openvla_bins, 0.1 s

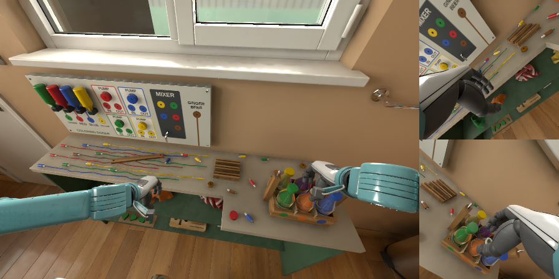R 302 147 478, 1 72 69, 19 -68 71, 44, tips 15 17 125, 22 76 125, 4 77 126. L -196 209 562, 0 73 68, -14 68 -72, 35, tips 15 -22 124, 21 -72 126, 4 -72 126. Base. Camera 640, 0 -72 -69

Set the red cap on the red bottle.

109 125 125 128 129 129 122 128 128 128 128 128 128 128 128 128 128 128 128 128 128 128 93 128 128 128 128 128 128 128 128 128 128 128 128
